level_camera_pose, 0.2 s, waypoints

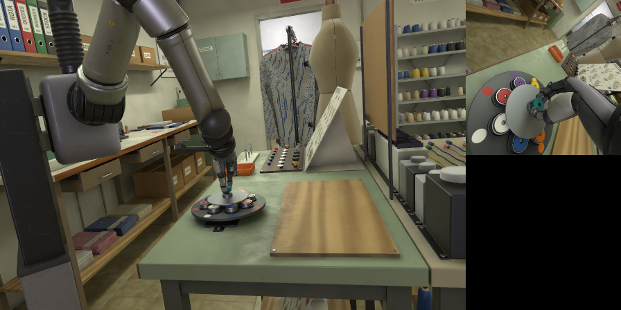R -46 242 811, -1 100 1, 16 -1 99, 18, tips 14 24 104, 20 54 105, 6 55 105, -8 37 47. Base. Camera 304, -2 20 98, 99 11 0
R489560453499600501516499599018t500500500i500500500m500500500r500500500 B500500500

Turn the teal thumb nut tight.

R488560453499600501535499594003t500509497i500498500m500496498
